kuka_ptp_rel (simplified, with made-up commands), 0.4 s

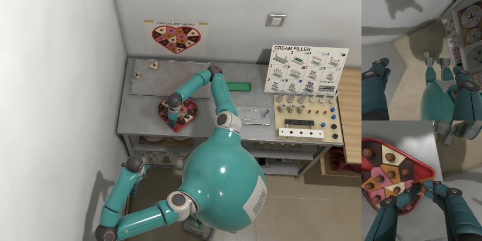R joints 78 72 -40 135 90 -101 -24, 373 -202 864, 1 0 -100, -22 97 0, 6, tips 0 -12 145, 12 11 146, -12 12 147. L joints 108 84 -39 137 -55 105 -3, 309 208 1023, 0 0 -100, 0 -100 0, 126, tips 0 75 145, 12 -74 147, -12 -74 147. Torso joints 387. Base. Camera -99 534 2661, 22 -38 -90, -86 -51 0

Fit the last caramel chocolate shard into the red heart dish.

R: PTP_REL {A1 -2.38, A2 -0.10, A3 -1.20, A4 0.65, A5 -3.56, A6 1.69, A7 -0.97}
R: GRIP(0.0)
